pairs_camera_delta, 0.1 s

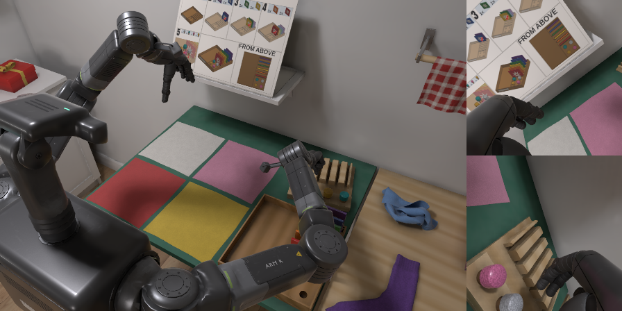R 259 75 1183, 46 70 54, 16 -66 73, 45, tips 14 17 124, 24 77 125, 6 77 126, -10 40 66, -22 39 59. L -152 -187 1010, 3 74 67, -51 59 -63, 96, tips 15 12 123, 21 -106 124, 4 -106 125, -13 -107 122, -28 -104 102. Base. Camera 956, -3 -74 -67

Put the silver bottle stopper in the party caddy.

R: position x=+2 y=+7 z=+11 rotation rx=+0.1 ry=+0.0 rz=-0.1 grip=+1 thumb thumb_x=+0 thumb_y=+0 thumb_z=+0 index index_x=+0 index_y=+0 index_z=+0 middle middle_x=+0 middle_y=+0 middle_z=+0 ring ring_x=+0 ring_y=+0 ring_z=+0 little little_x=+0 little_y=+0 little_z=+0 | L: position x=+0 y=+0 z=+0 | base forward=+0 left=+0 turn_left=+0.0
